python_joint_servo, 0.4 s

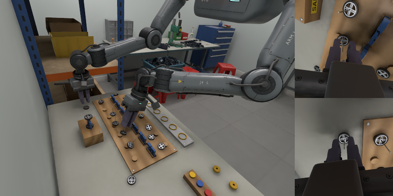R joints 30 -2 0 52 11 -82 76, 592 -242 38, 1 0 -100, -100 -8 -1, 16. L joints 24 11 -61 81 -9 -75 -12, 487 14 46, 42 8 -90, -89 -15 -43, 16. Torso joints 568. Base. Camera 702 441 481, -49 -69 -53, -84 53 9
right.servo_j([0.529, -0.031, 0.000, 0.907, 0.185, -1.429, 1.323])
right.gripper.move(0.016)
left.servo_j([0.422, 0.199, -1.059, 1.421, -0.160, -1.308, -0.206])
left.gripper.move(0.016)
torso.move(0.568)
base.move(0.000, 0.000, 0.000)

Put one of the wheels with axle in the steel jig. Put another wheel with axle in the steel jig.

right.gripper.move(0.000)
left.gripper.move(0.000)
